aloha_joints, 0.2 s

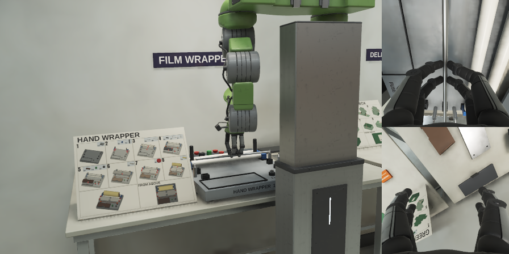R joints 35 19 69 30 105 165 14, 498 -491 314, 0 0 -100, 56 83 0, 126, tips 18 -74 147, 18 74 147, -18 74 147, -18 -74 147. L joints -21 -55 54 108 127 137 -32, 265 135 119, 0 3 -100, 100 -2 0, 3, tips 18 9 147, 18 -11 147, -18 -10 147, -18 10 146. Torso joints 835. Base. Camera -988 717 462, 94 -29 -15, -30 -95 -4
[-0.358, -0.967, 0.939, 1.891, 2.218, 2.384, -0.565, 0.03, 0.018, 0.009, 0.147, 0.018, -0.011, 0.147, -0.018, -0.010, 0.147, -0.018, 0.010, 0.146, 0.612, 0.333, 1.212, 0.517, 1.828, 2.876, 0.247, 1.00, 0.018, -0.074, 0.147, 0.018, 0.074, 0.147, -0.018, 0.074, 0.147, -0.018, -0.074, 0.147, 0.835, 0.000, 0.000, 0.000]

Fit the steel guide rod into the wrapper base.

[-0.361, -0.931, 0.862, 1.892, 2.273, 2.309, -0.508, 0.00, 0.018, -0.010, 0.136, 0.018, 0.017, 0.132, -0.018, 0.017, 0.132, -0.018, -0.015, 0.133, 0.613, 0.327, 1.218, 0.518, 1.828, 2.877, 0.245, 1.00, 0.018, -0.074, 0.147, 0.018, 0.074, 0.147, -0.018, 0.074, 0.147, -0.018, -0.074, 0.147, 0.836, 0.000, 0.000, 0.000]
